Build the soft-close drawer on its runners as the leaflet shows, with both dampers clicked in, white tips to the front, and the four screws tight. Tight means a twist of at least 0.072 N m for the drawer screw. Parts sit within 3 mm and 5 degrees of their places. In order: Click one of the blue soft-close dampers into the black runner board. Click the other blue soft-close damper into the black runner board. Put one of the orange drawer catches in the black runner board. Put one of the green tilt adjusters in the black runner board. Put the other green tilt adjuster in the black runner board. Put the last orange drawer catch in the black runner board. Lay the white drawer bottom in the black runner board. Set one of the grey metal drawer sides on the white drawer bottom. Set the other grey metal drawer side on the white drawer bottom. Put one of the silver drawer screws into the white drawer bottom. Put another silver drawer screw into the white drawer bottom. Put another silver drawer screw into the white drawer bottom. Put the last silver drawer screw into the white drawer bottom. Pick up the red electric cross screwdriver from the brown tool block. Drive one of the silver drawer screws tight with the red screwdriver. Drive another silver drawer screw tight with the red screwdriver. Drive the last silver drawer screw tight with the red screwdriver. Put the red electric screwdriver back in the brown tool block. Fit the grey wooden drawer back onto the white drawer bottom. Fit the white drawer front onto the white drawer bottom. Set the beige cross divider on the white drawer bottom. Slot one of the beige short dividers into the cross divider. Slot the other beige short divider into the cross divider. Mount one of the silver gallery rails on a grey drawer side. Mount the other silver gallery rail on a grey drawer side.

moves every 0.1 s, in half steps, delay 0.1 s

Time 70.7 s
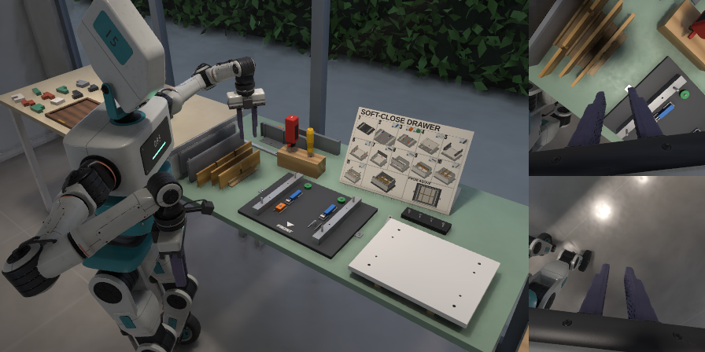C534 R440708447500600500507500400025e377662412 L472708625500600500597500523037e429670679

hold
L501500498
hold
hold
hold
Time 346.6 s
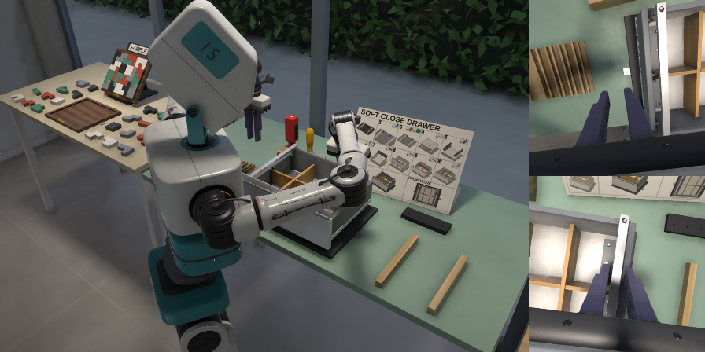C534 R560718562520595523578499438024e540659472 L478705616500600500577500437024e411663640

R491446444496486502500 L500440500500500500540
R488458418494480503500 L501448498500500500527
R481476403492476505500 L500464500
R480488396492474505500 L500482500
R482494392491472504500
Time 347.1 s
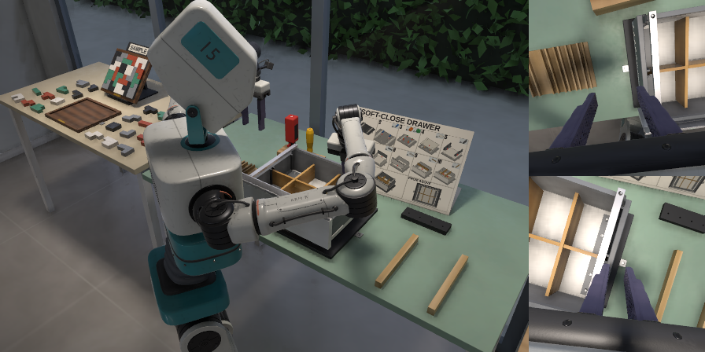C534 R557708542514597522588498452024e542654456 L478693616500600500577500437069e415660640

R482496392490472506500 L500500500
R481498394491472507500
R480498393491474507500
R481496391490474506540
R482496392489472503540
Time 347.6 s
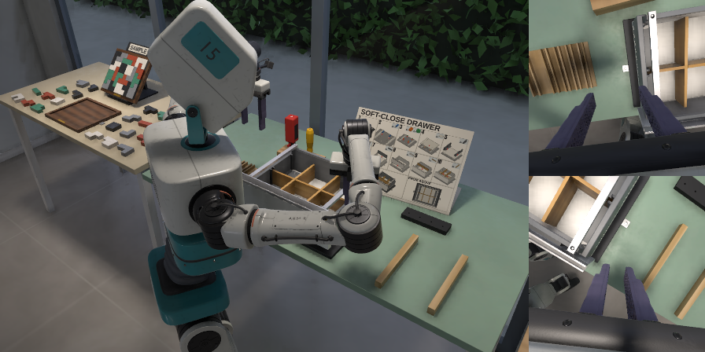C534 R552706513506598518597499476024e539656431 L478693616500600500577500437070e416659640

R482496392489472503540
R482496392489474503540
R482496392490474501500e457504423
R482496392490472501500e452502428
R483496390490472501500
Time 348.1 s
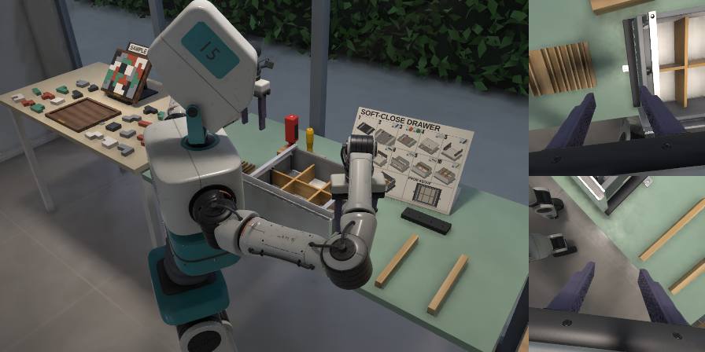C534 R547705483502599510600498502070e530658408 L478693616500600500577500437070e416659640

R483496390490474501500
R484498393490474501500
R486504399490474501500
R487510409490476501500
R489518436492484502500
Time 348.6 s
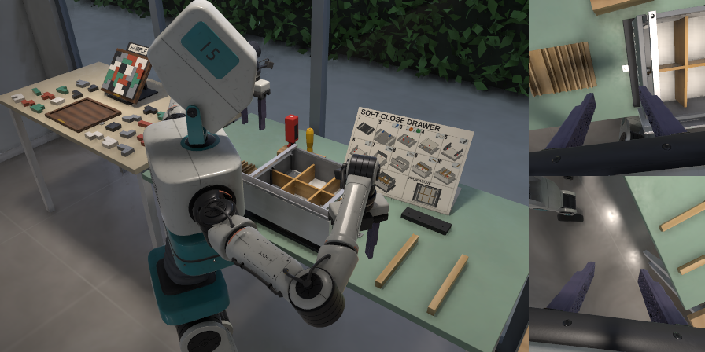C534 R543704455500600503596499527070e514662390 L478693616500600500577500437070e416659640

R494522464495492501500
R499516486
R500506496
R500500500500500500500
hold
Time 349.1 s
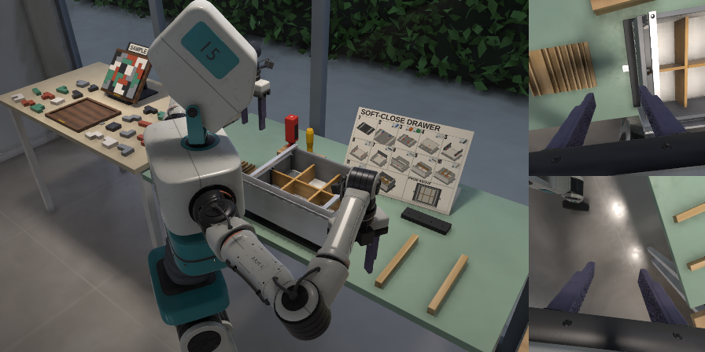C534 R542708448500600500595500532070e507664386 L478693616500600500577500437070e416659640

hold
hold
hold
hold
hold
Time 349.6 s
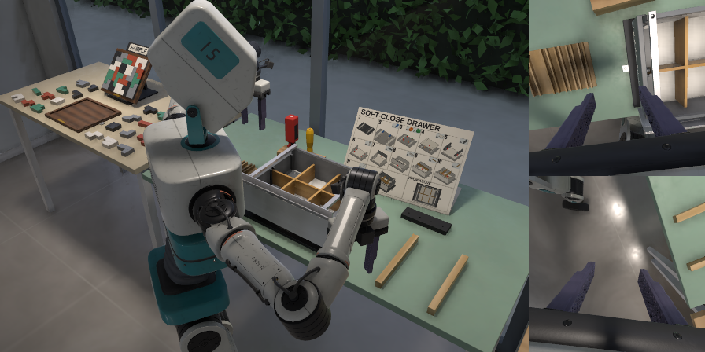C534 R542708448500600500595500532070e507664385 L478693616500600500577500437070e416659640

hold
hold
hold
hold
hold
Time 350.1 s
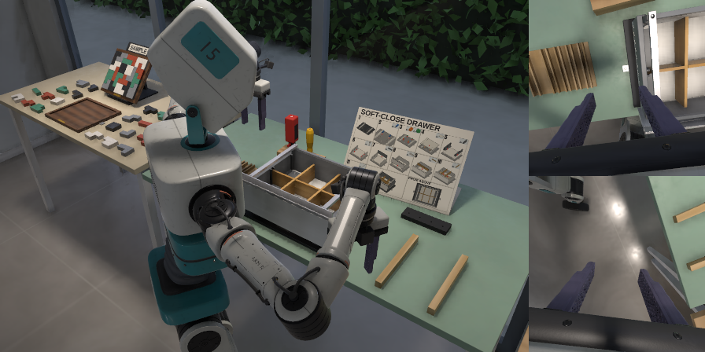C534 R542708448500600500595500532070e507664385 L478693616500600500577500437070e416659640

done
